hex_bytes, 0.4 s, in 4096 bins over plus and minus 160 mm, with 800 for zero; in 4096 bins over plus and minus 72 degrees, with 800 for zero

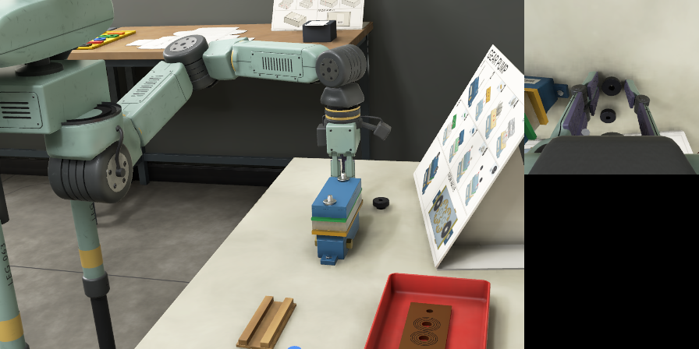R 122 523 1323, 0 100 0, 22 0 98, 42. Base. Camera 1406, -2 34 94, 100 7 0

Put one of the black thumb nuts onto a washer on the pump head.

8028007F9800800800CFA800800800
